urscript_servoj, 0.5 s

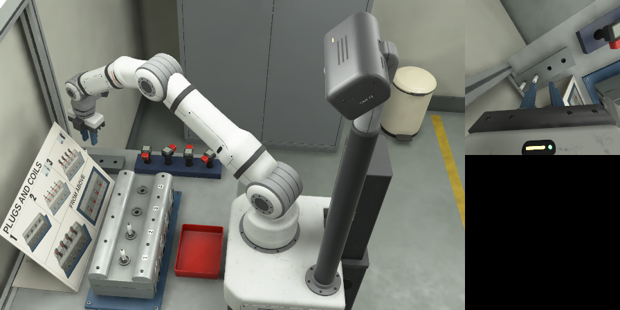R joints 31 57 68 0 52 -95, 656 -354 139, 5 -3 -100, -90 43 -6, 26. Torso joints 605. Base. Camera 131 856 1341, 3 -70 -71, -100 -7 2
servoj([0.5357, 0.9878, 1.1934, -0.0014, 0.8998, -1.6622])
rq_move(195)
set_torso([0.605])
set_base([0.000, 0.000, 0.0000])

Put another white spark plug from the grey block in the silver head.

servoj([0.5232, 1.1365, 0.9534, -0.0087, 1.0483, -1.8848])
